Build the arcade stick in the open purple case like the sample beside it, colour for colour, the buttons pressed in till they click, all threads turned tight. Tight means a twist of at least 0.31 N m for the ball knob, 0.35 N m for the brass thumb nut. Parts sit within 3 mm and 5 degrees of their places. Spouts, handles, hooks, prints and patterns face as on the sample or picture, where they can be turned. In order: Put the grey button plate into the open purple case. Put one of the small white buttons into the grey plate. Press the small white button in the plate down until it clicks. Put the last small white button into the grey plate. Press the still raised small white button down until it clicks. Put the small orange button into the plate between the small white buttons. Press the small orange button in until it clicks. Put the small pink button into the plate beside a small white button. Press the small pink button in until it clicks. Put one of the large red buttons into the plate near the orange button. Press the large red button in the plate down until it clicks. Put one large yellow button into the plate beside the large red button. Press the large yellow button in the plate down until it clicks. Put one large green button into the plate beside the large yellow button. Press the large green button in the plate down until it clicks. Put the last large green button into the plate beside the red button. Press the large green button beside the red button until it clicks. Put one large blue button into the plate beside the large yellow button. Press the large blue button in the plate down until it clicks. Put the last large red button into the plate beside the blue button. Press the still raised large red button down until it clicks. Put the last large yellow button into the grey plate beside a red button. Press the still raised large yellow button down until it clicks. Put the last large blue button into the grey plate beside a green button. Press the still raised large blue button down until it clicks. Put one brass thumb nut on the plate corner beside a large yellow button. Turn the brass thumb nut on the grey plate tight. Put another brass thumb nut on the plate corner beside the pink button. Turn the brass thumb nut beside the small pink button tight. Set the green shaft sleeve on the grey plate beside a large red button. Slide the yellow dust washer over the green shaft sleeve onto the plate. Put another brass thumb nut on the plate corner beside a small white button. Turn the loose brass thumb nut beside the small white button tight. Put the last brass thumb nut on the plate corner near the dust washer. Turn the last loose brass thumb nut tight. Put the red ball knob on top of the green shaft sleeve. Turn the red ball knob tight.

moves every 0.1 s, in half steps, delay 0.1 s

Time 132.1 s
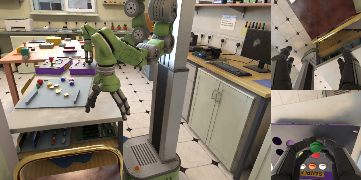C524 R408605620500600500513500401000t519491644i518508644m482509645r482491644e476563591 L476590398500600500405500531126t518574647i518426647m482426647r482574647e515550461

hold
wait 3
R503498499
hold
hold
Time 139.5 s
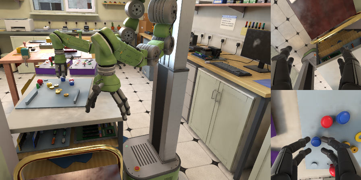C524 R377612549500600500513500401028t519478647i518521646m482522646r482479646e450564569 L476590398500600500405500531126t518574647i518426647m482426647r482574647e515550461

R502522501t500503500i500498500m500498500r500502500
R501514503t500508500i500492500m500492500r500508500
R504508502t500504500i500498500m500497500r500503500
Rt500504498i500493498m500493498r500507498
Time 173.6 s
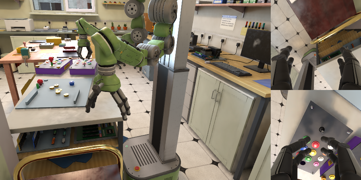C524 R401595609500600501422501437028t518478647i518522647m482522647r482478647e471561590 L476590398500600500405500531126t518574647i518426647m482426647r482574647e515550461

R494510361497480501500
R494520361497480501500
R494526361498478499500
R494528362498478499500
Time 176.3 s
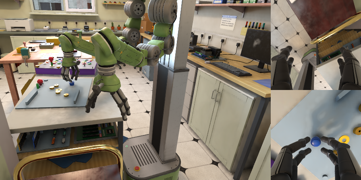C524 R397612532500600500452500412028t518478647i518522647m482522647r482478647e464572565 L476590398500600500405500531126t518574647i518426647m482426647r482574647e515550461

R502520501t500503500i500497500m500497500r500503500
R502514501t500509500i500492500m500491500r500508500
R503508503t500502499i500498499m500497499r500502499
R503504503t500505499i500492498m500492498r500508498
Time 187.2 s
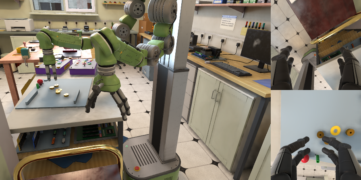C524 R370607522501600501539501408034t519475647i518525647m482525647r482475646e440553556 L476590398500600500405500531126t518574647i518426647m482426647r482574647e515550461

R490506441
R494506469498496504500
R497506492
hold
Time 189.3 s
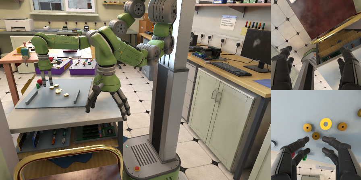C524 R368612512500600500543500410034t519475647i518525647m482525647r482475646e437547549 L476590398500600500405500531126t518574647i518426647m482426647r482574647e515550461

R504530502
R503522503t500503500i500497500m500497500r500502500
R501514503t500509500i500491500m500491500r500508500
R501508503t500507500i500494500m500494500r500506500
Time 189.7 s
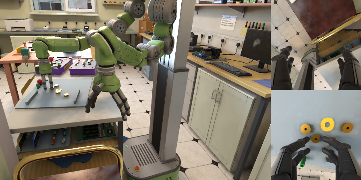C524 R368617512500600500543500410031t519477647i518524647m482524647r482476646e436548549 L476590398500600500405500531126t518574647i518426647m482426647r482574647e515550461

R503504503t500505498i500492497m500492497r500508498
Rt500509496i500485494m500486494r500514495
Rt500515493i500477490m500479490r500521491
Rm500482493
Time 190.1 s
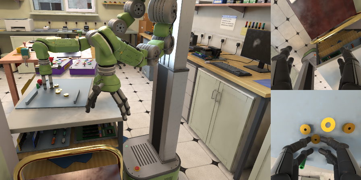C524 R368618512500600500543500410021t519481646i518518646m482512643r482488644e436548549 L476590398500600500405500531126t518574647i518426647m482426647r482574647e515550461

Rt500516494i500478491
Rr500509496
R503494503
R505482504
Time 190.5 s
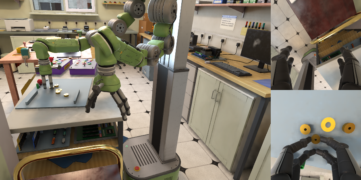C524 R368618512500600500543500410020t519482646i518518646m482505641r482494642e436548549 L476590398500600500405500531126t518574647i518426647m482426647r482574647e515550461

R506466511500498500500
R512458533500490500500
R522456560501480498500
R533462590501470498500
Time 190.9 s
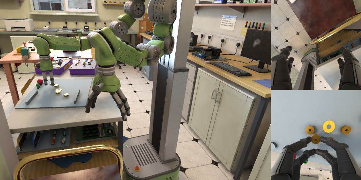C524 R369612516499600500547501412020t519482646i518518646m482505641r482494642e438550551 L476590398500600500405500531126t518574647i518426647m482426647r482574647e515550461

R542466611500464500500
R548472623501460498500
R549472625501460498500
R546472626501458498500
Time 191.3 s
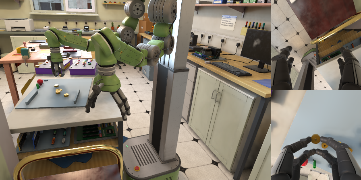C524 R378605538499600500568500427020t519482646i518518646m482505641r482494642e448559563 L476590398500600500405500531126t518574647i518426647m482426647r482574647e515550461

R546472626501458498500
R548472627503458497500
R548474627503458497500
R549474630501458498500
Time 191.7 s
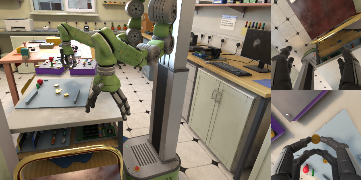C524 R387599563499600500586501449020t519482646i518518646m482505641r482494642e459560575 L476590398500600500405500531126t518574647i518426647m482426647r482574647e515550461

R549474630501458498500
R549476630503458499500
R551480631503458499500
R550490632503458499500
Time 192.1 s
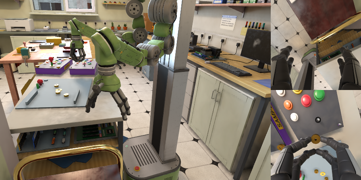C524 R396594589499600499597501476020t519482646i518518646m482505641r482494642e469556584 L476590398500600500405500531126t518574647i518426647m482426647r482574647e515550461

R550500632503458499500
R550510632503458499500
R552516633501458498500
R552520633501458498500
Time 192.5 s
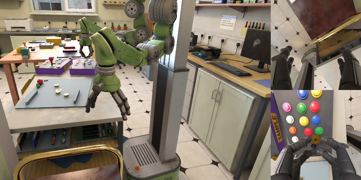C524 R407595619499600499600501509020t519482646i518518646m482505641r482494642e476553592 L476590398500600500405500531126t518574647i518426647m482426647r482574647e515550461

R550520632503458499500
R543518618503462499500
R539518602503468499500
R530520578502476501500
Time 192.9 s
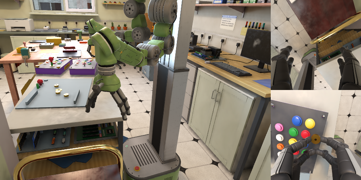C524 R415598641500600499594500533020t519482646i518518646m482505641r482494642e476552597 L476590399500600500405500531126t518574647i518426647m482426647r482574647e515550461

R522522555502482501500
R511516531502490501500
R506510511
R502504501
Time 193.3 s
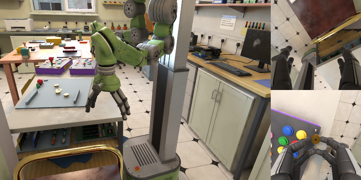C524 R418602651500600499590500543020t519482646i518518646m482505641r482494642e476552602 L476590399500600500405500531126t518574647i518426647m482426647r482574647e515550461

hold
hold
hold
hold
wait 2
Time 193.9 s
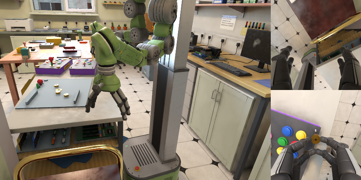C524 R418603651500600500590500543020t519482646i518518646m482505641r482494642e476552602 L476590399500600500405500531126t518574647i518426647m482426647r482574647e515550461

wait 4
R503500497
hold
hold
hold
R496498509
R491500520
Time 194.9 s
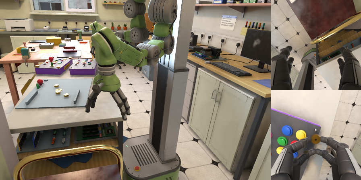C524 R418603651500600500590500543020t519482646i518518646m482505641r482494642e476553601 L476590399500600500405500531126t518574647i518426647m482426647r482574647e515550461

R492500523
R495502517
R498500510
R500500504
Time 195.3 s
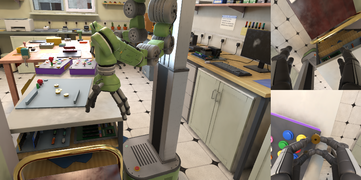C524 R417603654500600500590500543020t519482646i518518646m482505641r482494642e474552604 L476590399500600500405500531126t518574647i518426647m482426647r482574647e515550461

R502500501
R502504501
R502510501
R502516501
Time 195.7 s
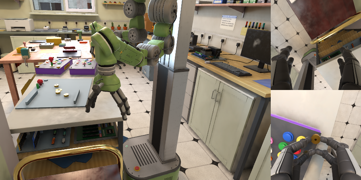C524 R416604655500600500590500543020t519482646i518518646m482505641r482494642e473552605 L476590399500600500405500531126t518574647i518426647m482426647r482574647e515550461

R503512499
hold
hold
R495500496500546500500
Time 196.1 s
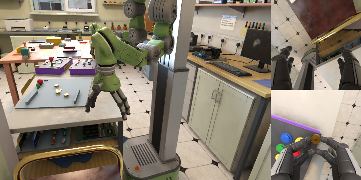C524 R416606655500600500590500543020t519482646i518518646m482505641r482494642e474553604 L476590399500600500405500531126t518574647i518426647m482426647r482574647e515550461

R487500494500594500500
R482502497500618500500
R482502501500620500500
R482500506500620500500
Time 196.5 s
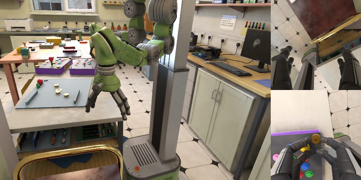C524 R414606655500600500600500492020t519483646i518518646m482505641r482494642e472556605 L476590399500600500405500531126t518574647i518426647m482426647r482574647e515550461

R485500509499620502500
R488500512499620502500
R491500516499620502500
R495502517498620499500
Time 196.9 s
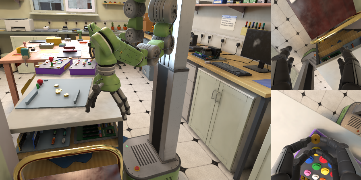C524 R411606657500600501560501420020t519483646i518518646m482505641r482494642e468559608 L476590399500600500405500531126t518574647i518426647m482426647r482574647e515550461

R497502518498618499500
R501502518500618500500
R506500518500620500500
R510502517499620502500
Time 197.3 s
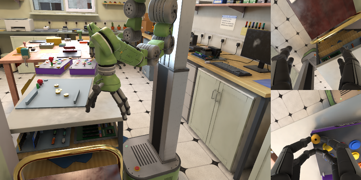C524 R410606661500600500480500402020t519482646i518518646m482505641r482494642e466561611 L476590399500600500405500531126t518574647i518426647m482426647r482574647e515550461

R513502514499620502500
R517500512500620500500
R518502508500620500500
R520502504500620500500
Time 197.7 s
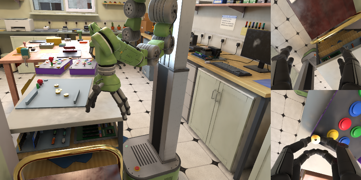C524 R412606664500600500414500450020t519482646i518518646m482505641r482494642e466564613 L476590399500600500405500531126t518574647i518426647m482426647r482574647e515550461

R522500501500618500500
R521502496500620500500
R520502493500620500500
R518502488500620500500
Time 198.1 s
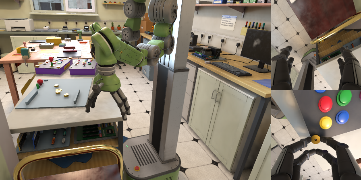C524 R416606664500600500405500532019t519482646i518518646m482505641r482494642e468568613 L476590399500600500405500531126t518574647i518426647m482426647r482574647e515550461

R517502486500614500500t500512495i500484494m500494497r500507497
R512502488500592500500t500504498i500494498m500498499r500502499
R507502490500564500500t500499500i500501500m500501500r500499500
R505500493501538498500t500498500m500501500r500499500
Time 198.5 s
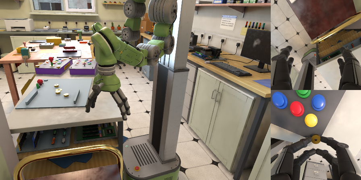C524 R419606662500600500454500589020t518482646i518518646m482505641r482493642e470572611 L476590399500600500405500531126t518574647i518426647m482426647r482574647e515550461

R504500495501522498500t500498500i500501500m500502500r500498500
R503500499500510500500t500497500i500501500m500502500r500498500
Rt500495500i500505500m500508501r500492501
Ri500506500m500513503r500488503
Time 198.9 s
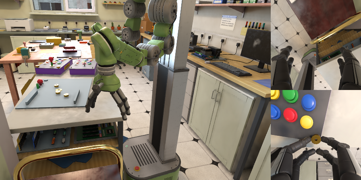C524 R419607661500600500473500596025t518480646i518521646m482508642r482491642e470572610 L476590399500600500405500531126t518574647i518426647m482426647r482574647e515550461

R503498499t500497501i500504501m500513504r500488504
R503498499500496500500m500511504r500490503
R501494503500476500500
R499490508501452498500i500499500m500504501
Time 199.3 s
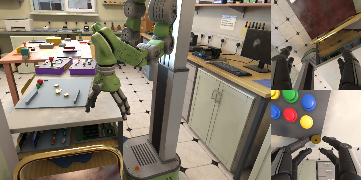C524 R419607661500600500472500596035t518475647i518526647m482521645r482479646e470572610 L476590399500600500405500531126t518574647i518426647m482426647r482574647e515550461

R494488513501418498500
R492488514501394498500r500499501
R488492512503380499500
R485496509505378498500r500499500
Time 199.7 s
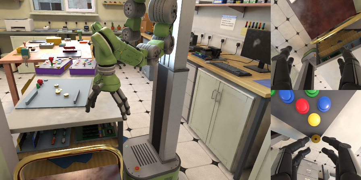C524 R417605663501600501421500561034t518475647i518525647m482524647r482476647e468568612 L476590399500600500405500531126t518574647i518426647m482426647r482574647e515550461

R483498504504378500500
R482496501504378500500
R484498497504380502500
R485498494504380502500
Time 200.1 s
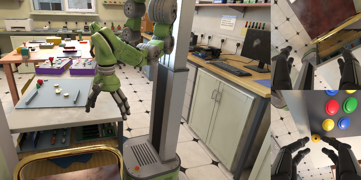C524 R414604664500600504401500490034t518475647i518525647m482525647r482475646e467566612 L476590399500600500405500531126t518574647i518426647m482426647r482574647e515550461

R488498488504378502500
R488496486503378503500
R494498484501378503500
R496498483501378503500
